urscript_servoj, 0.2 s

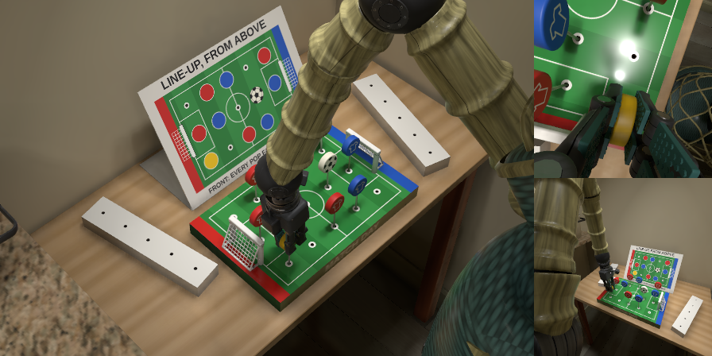R joints 142 -9 11 125 -22 -22 134, 569 -126 121, -3 -16 -99, -99 14 1, 14. Torso joints 668. Camera 10 686 1462, 39 -52 -76, -79 -61 0
servoj([2.4859, -0.1640, 0.1989, 2.1851, -0.3914, -0.3771, 2.3360])
rq_move(222)
set_torso([0.668])

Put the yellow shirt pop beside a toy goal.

servoj([2.4851, -0.1639, 0.1987, 2.1842, -0.3913, -0.3774, 2.3358])
rq_move(174)
